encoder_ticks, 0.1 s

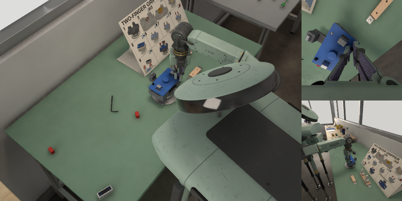R joints 105 111 -71 119 -63 95 58, 517 -245 117, -1 0 -100, -64 -77 1, 7. Torso joints 609. Base. Camera -106 454 1173, 45 -39 -80, -65 -76 0
3248,3311,1236,3408,1335,3130,2714,7,609,0,0,2048

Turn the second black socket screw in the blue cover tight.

3249,3316,1233,3410,1334,3122,3032,7,610,0,0,2048
